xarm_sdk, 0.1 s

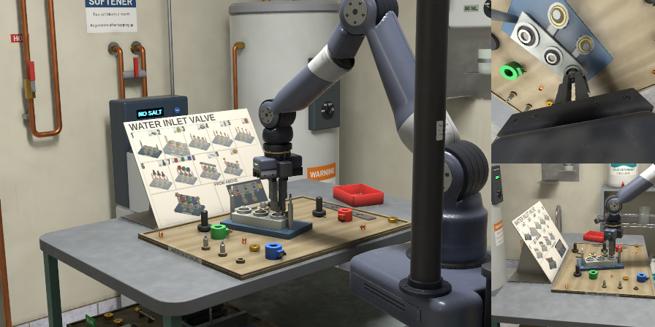R 472 170 80, 0 0 -100, 0 -100 0, 10. Base. Camera -988 910 501, 90 -40 -19, -41 -91 -2
arm.set_servo_cartesian([471.8, 169.8, 79.6, -179.7, -0.1, 0.0])
arm.set_gripper_position(77)
base.move(0.0, 0.0, 0.0)

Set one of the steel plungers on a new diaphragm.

arm.set_servo_cartesian([472.0, 169.7, 79.0, -179.8, -0.1, 0.0])
arm.set_gripper_position(177)
